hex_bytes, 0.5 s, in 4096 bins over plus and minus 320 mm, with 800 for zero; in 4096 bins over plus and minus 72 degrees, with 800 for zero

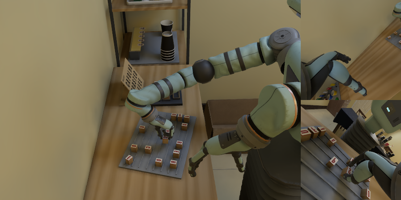R 10 855 845, 0 100 0, 96 0 -28, 8, tips 12 25 104, 16 53 105, 6 37 60. L 110 512 410, 0 100 0, 100 0 -3, 81, tips 13 10 103, 18 -89 104, 3 -89 105. Base. Camera 903, -4 62 79, 100 6 0

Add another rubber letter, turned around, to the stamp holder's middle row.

8A27D871F808806976FFF8008008008027FF7FC8008017E6800800800800800800000800800800800800800800800800800800800
